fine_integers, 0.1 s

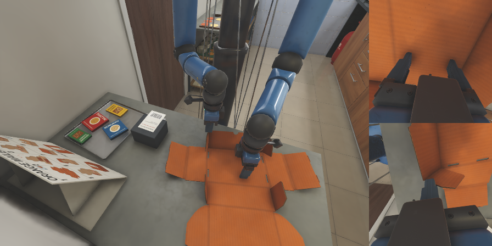R 332 -117 89, -1 0 -100, 100 -5 -1, 0. L 448 15 15, 0 0 -100, -100 5 0, 80. Base. Camera 791 -178 610, -68 -6 -73, -6 100 -2
33222,-11697,8947,-22724,-21680,121,0,44782,1527,1482,21647,-22736,61,8004,0,0,0

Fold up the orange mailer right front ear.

36202,-11790,9125,-22748,-21703,61,2,44557,1720,361,21637,-22713,12,8037,7,5,1
